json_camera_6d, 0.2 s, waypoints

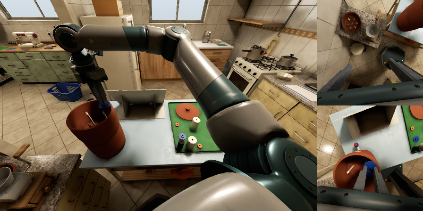R -264 -19 502, 1 73 68, 91 28 -32, 22. L -574 179 83, 0 73 68, 86 -35 38, 128. Base. Head -31 43. Camera 690, 0 -73 -68
{"right": {"position": [-0.264, -0.019, 0.502], "rotation": [0.424, -0.619, 0.661, 0.906, 0.282, -0.316], "gripper": 0.022}, "left": {"position": [-0.574, 0.179, 0.083], "rotation": [-0.513, -0.587, 0.626, 0.858, -0.349, 0.376], "gripper": 0.128}, "base": [0.000, 0.000, 0.000], "head": [-0.538, 0.752]}

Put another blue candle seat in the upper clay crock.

{"right": {"position": [-0.288, 0.010, 0.525], "rotation": [0.424, -0.619, 0.661, 0.906, 0.292, -0.308], "gripper": 0.000}, "left": {"position": [-0.573, 0.179, 0.084], "rotation": [-0.513, -0.588, 0.625, 0.858, -0.349, 0.376], "gripper": 0.128}, "base": [0.000, 0.000, 0.000], "head": [-0.537, 0.752]}
